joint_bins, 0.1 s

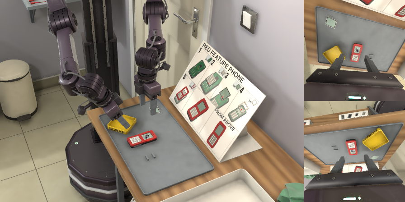R joints 31 -10 15 46 -59 -75 -47, 552 -26 126, -6 49 -87, -99 -13 -1, 62. L joints 17 -4 -15 76 -26 -90 -32, 525 76 142, 5 0 -100, 96 29 5, 64. Torso joints 931. Camera 1655 -235 1083, -76 22 -61, 27 96 0

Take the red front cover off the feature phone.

138 130 132 110 131 131 120 144 137 126 130 114 125 129 121 149 128
